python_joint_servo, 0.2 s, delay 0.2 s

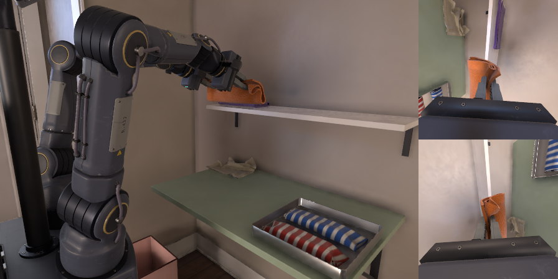R joints -26 5 1 91 -60 37 -43, 569 -164 475, 91 1 -41, -41 -1 -91, 9. L joints -51 23 -8 80 -68 51 -24, 567 -9 475, 91 0 -41, 41 0 91, 8. Torso joints 460. Base. Camera -92 -755 489, 63 74 -22, 76 -65 -1
right.servo_j([-0.446, 0.089, 0.011, 1.592, -1.048, 0.648, -0.752])
right.gripper.move(0.009)
left.servo_j([-0.893, 0.400, -0.132, 1.394, -1.186, 0.885, -0.411])
left.gripper.move(0.008)
torso.move(0.460)
base.move(0.000, 0.000, 0.000)

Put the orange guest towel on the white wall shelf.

right.servo_j([-0.446, 0.090, 0.009, 1.594, -1.056, 0.644, -0.745])
right.gripper.move(0.005)
left.servo_j([-0.892, 0.401, -0.135, 1.397, -1.194, 0.881, -0.403])
left.gripper.move(0.004)
base.move(0.062, 0.009, 0.001)
